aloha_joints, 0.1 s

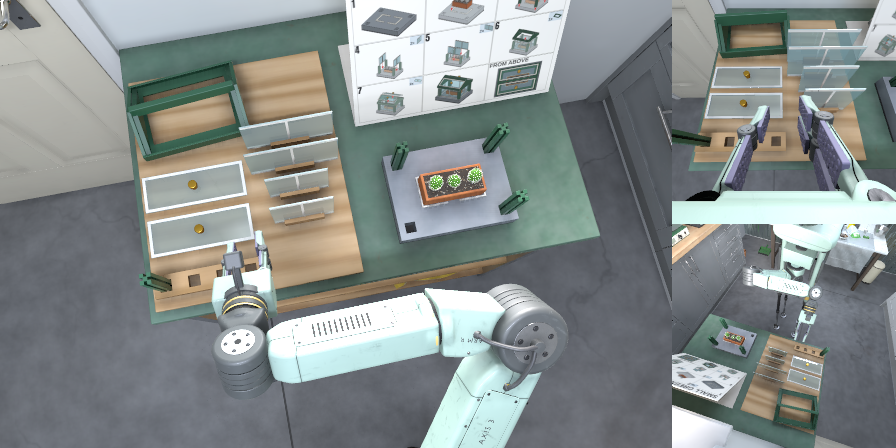R joints 35 111 -70 128 -106 93 89, 675 214 184, 70 7 -71, 10 -99 0, 35. Torso joints 589. Base. Camera 519 84 1035, 22 -2 -98, -8 -100 1
[0.612, 1.934, -1.213, 2.233, -1.854, 1.617, 1.558, 0.29, 0.589, 0.000, 0.000, 0.000]

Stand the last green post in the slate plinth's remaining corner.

[0.447, 1.968, -1.279, 2.163, -1.866, 1.644, 1.639, 0.29, 0.590, 0.000, 0.000, 0.000]
